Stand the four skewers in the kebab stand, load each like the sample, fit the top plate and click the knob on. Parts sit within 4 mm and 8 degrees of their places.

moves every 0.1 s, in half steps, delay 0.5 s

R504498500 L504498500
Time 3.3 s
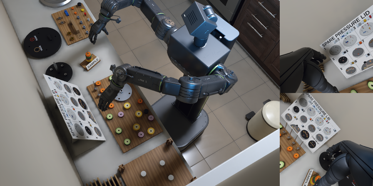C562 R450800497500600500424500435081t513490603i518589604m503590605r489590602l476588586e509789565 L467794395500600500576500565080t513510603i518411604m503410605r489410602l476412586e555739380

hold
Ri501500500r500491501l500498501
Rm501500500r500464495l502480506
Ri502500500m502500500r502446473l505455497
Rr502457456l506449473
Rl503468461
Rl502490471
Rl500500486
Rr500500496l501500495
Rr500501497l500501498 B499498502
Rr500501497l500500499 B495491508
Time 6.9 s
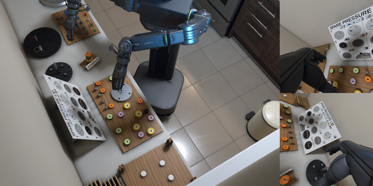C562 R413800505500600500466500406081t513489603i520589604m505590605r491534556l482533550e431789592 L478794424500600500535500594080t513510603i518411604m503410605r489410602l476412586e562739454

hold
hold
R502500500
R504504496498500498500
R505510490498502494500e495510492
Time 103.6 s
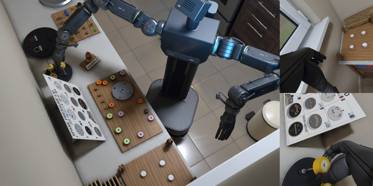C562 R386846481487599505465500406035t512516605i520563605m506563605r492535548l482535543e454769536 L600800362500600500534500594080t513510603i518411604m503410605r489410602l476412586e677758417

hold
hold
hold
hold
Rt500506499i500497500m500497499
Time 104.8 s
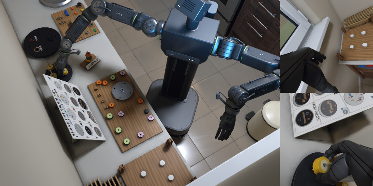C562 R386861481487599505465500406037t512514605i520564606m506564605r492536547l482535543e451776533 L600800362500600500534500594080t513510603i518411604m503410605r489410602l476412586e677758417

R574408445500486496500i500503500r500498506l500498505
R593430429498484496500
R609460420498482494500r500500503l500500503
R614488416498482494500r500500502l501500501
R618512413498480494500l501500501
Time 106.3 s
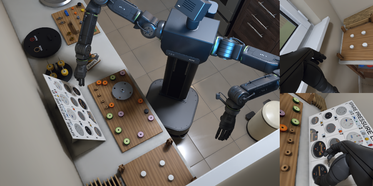C562 R427843449492600502488501401051t512507605i520571606m506571605r492534555l482533550e453754525 L600800361500600500534500594080t513510603i518411604m503410605r489410602l476412586e677758417

R610538414498482496500
R612538414498482496500
R612540414498482494500
R606544418498484496500
R595550429500484496500
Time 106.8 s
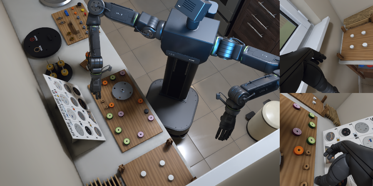C562 R450852432496600501501501400051t512507605i520571606m506571605r492534555l482533550e447775520 L601800362500600500534500594080t513510603i518411604m503410605r489410602l476412586e677758417

R569552451
R542550471
R519534489
R508520497
hold
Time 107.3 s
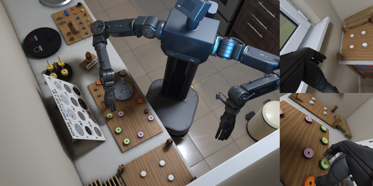C562 R471860416499600500512500401051t512507605i520571606m506571605r492534555l482533550e452812510 L600800361500600500534500594080t513510603i518411604m503410605r489410602l476412586e677758417

hold
hold
hold
hold
hold
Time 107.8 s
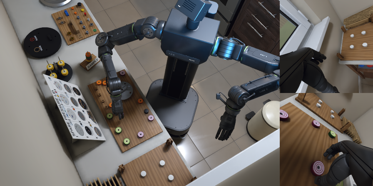C562 R478868411500600500516500401051t512507605i520571606m506571605r492534555l482533550e455819506 L601800361500600500534500594080t513510603i518411604m503410605r489410602l476412586e677758417

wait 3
R500514504t500505500i500495500m500494500
R502526504t500510500i500490500m500489500
R504528504t500511500i500489500m500488500
R504520504498498500500t501502500i500499500m500499500
R502510502t501507499i499496499m499496499r500500499l500500499
Rt501511498i499495499m499495498r500500497l500500498
R500502502500500500500t501513498i499493499m500493498l501500498
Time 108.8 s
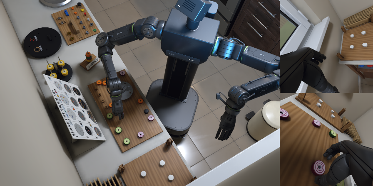C562 R478870411500600500516500401042t512512605i520566606m506566606r492534555l482533550e455820506 L601800361500600500534500594080t513510603i518411604m503410605r489410602l476412586e677758417

R500500502i500494499m500493498l501500498
Rt500511498i500494499r500500498l501500498
R500496502r500500498
R496482504i499494499r500500498l500500498
R491466509500504500500
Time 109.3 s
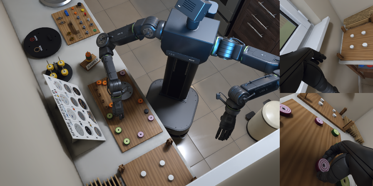C562 R478872411500600500517500401029t513519604i520560605m505560605r492534553l482533548e456821506 L601800361500600500534500594080t513510603i518411604m503410605r489410602l476412586e677758417

R466450524500514500500r499500498l500500498
R437440545500524500500
R408440565500534500500
R391442576500540500500r500501498l500501499
R384446582500542500500
R382448583500544500500
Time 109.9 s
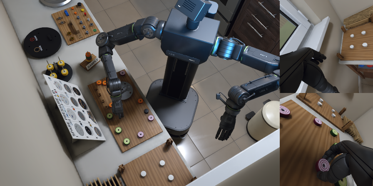C562 R477869412500600500515500401028t513519605i520560605m505560605r492534550l482533545e455818507 L601800361500600500534500594080t513510603i518411604m503410605r489410602l476412586e677758417

R383448580500542500500e484266505
R387446580500542500500
R384446582500544500500
R380446587500546500500
R376446589500546500500
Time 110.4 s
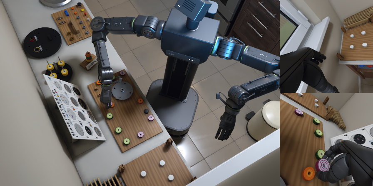C562 R456858426500600499489500401028t513519605i520560605m505560605r492535548l482534544e447791520 L600800362500600500534500594080t513510603i518411604m503410605r489410602l476412586e677758417

R376448589502546500500
R376448587502546500500
R378450585502546500500
R378454585500546500500
R376460587500546502500
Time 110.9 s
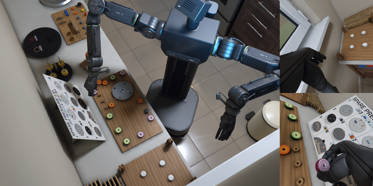C562 R434849441501600499461499408028t513519605i520560605m505560605r492535548l482534544e450757520 L601800361500600500534500594080t513510603i518411604m503410605r489410602l476412586e677758417

R374468587500546502500
R374476587502546502500
R372486585502546502500
R372494585502546502500
R372500587500546502500
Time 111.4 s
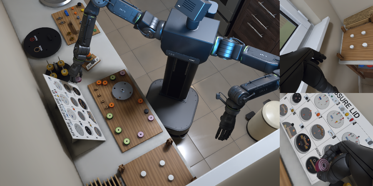C562 R410840457501600499436500424028t513519605i520559605m505560605r492535548l482534544e456742515 L600800361500600500534500594080t513510603i518411604m503410605r489410602l476412586e677758417

R374504589500548502500
R376506589500546502500
R382506585502546502500
R403506571502538502500
R428504553502528502500e475572494
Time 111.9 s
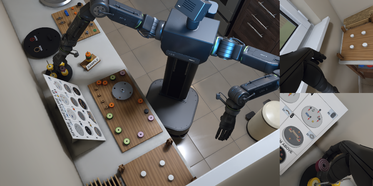C562 R386838473501600499415501447028t513519605i520560605m505560605r492535548l482534544e455741495 L600800361500600500534500594080t513510603i518411604m503410605r489410602l476412586e677758417

R456502535500518502500e484546507
R479500522
hold
hold
hold
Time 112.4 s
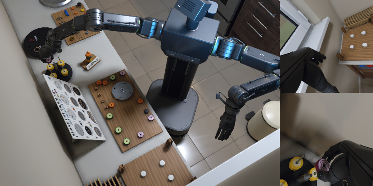C562 R364839487501600500404501471028t513519605i520560605m505560605r492535548l482534544e448756487 L600800361500600500534500594080t513510603i518411604m503410605r489410602l476412586e677758417

hold
R502512504
R502526504502500500500e493514515
R502542504e490524525
R502556502e488532531
R502576502e486550535
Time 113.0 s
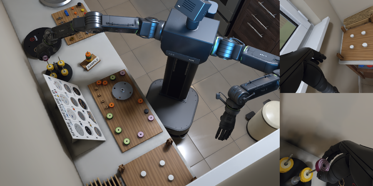C562 R362839490500600499403500475028t513519605i520560605m505560605r492535548l482534544e447759488 L600800361500600500534500594080t513510603i518411604m503410605r489410602l476412586e677759417

R502590500e487564537
R502586502e488566533
R500568502e492558525
R500542504
Rt500512497m500495499r500501499l500501499
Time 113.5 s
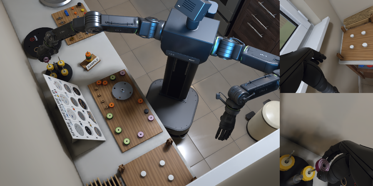C562 R362846490501600500403501475028t513519605i520560605m505560605r492535548l482534544e446764493 L600800362500600500534500594080t513510603i518411604m503410605r489410602l476412586e677758417

hold
hold
hold
hold
Rt501506499i500497500m500497500
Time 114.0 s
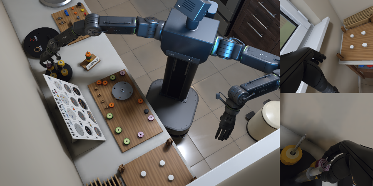C562 R361860490501600500403501475028t513519605i520559605m505560605r492535548l482534544e444774497 L600800362500600500534500594080t513510603i518411604m503410605r489410602l476412586e677758417

R502496502t501500500i500500501m500499500
R502484502t500499500i500501500m500501500
R504468502t500499500i500502500m500502500
R506438502t499499500i500502499m500503500
R510410503t500498500i500503500m500503500
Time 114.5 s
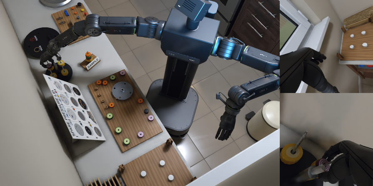C562 R361860490500600500403500475028t512519604i520560605m505560605r492536547l482535543e444774497 L600800361500600500534500594080t513510603i518411604m503410605r489410602l476412586e677758417

R527390512t500492500i500508500m500508500r500500502l500499503
R544384523t500491500i500508500m500508500r500499503
R565390537r500499506l500498505
R580398550r500499505l500500503
R590410556i500501500l500500503
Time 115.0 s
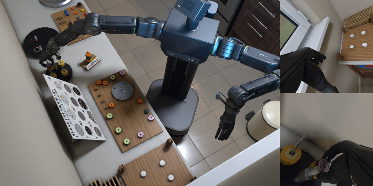C562 R361855490500600500403500475033t512517604i520562605m505563606r492536547l482535543e445767497 L600800362500600500534500594080t513510603i518411604m503410605r489410602l476412586e677758417

R592422556r500500502
R579440546r500500502
R561456534l501499502
R537474519
R519486511l501500501
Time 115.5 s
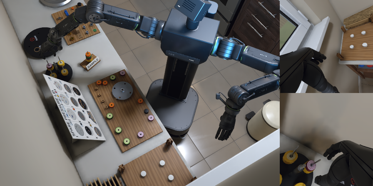C562 R371835495500600500403500475050t512508605i520571605m505571606r492534553l481533548e453744503 L600800361500600500534500594080t513510603i518411604m503410605r489410602l476412586e677758417

hold
hold
hold
hold
hold
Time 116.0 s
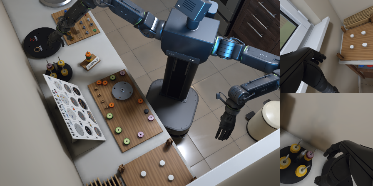C562 R383825502500600500403500475051t512507604i520571605m505571606r492534555l482533550e461733510 L601800362500600500534500594080t513510603i518411604m503410605r489410602l476412586e677758417

hold
R502498500
R504498500
hold
hold
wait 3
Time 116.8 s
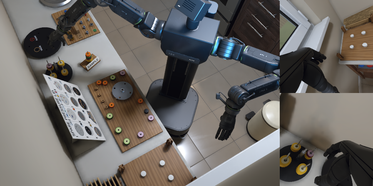C562 R383825502500600500403500475051t512507604i520571605m505571606r492534555l482533550e461732510 L600800361500600500534500594080t513510603i518411604m503410605r489410602l476412586e677758417

R504498502498500504500
R508498503496500506500
R514500503497498508500
R520502503497498510500
R528506500497496510500
R540512493497494510500
R551518484496492506500e525526600
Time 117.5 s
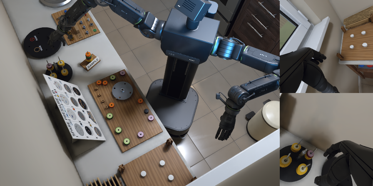C562 R384825502499600500403499475051t512507604i520571605m505571606r492534555l482533550e462732512 L600800361500600500534500594080t513510603i518411604m503410605r489410602l476412586e677758417

R562522472498488504500e526540608
R573524459500484498500e526554610
R586526444502478494500e526568606
R597522431503472492500e523578597
R605514420503464490500e520586587
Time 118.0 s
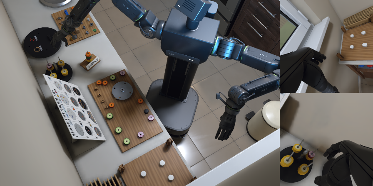C562 R389826501492600497404492473051t512507604i520571605m505571606r492534555l482533550e465733527 L600800361500600500534500594080t513510603i518411604m503410605r489410602l476412586e677758417

R608506414503458490500e515592573
R608496412503452490500e510594561
R606488416503450492500e508592550
R599482425504450496500e505584538
R588478436502452498500e502576526
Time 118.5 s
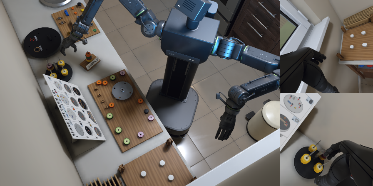C562 R404831491495600497409494460051t512507604i520571605m505571606r492534555l482533550e470746547 L600800362500600500534500594080t513510603i518411604m503410605r489410602l476412586e677758417

R573478449502458500500e499562516
R555480462500468500500e499548510
R538486477500478500500e501532508
R521492488
hold
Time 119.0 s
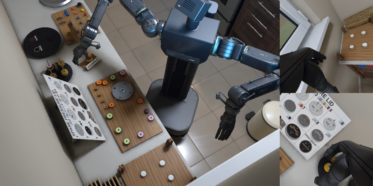C562 R424829476500600500425500433051t512507604i520571605m505571606r492534555l482533550e472763557 L600800361500600500534500594080t513510603i518411604m503410605r489410602l476412586e677758417

hold
hold
hold
R511504489500496500500
R526510474500492500500
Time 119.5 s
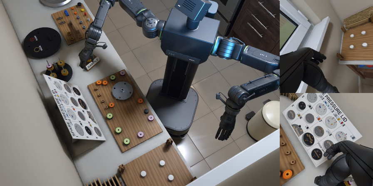C562 R431827471500600500436500423051t512507604i520571605m505571606r492534555l482533550e472769558 L600800361500600500534500594080t513510603i518411604m503410605r489410602l476412586e677758417

R548520444500486500500
R569530421500480500500
R583536402500474500500
R595542391500470500500
R598542387500468500500
R600542385498468500500
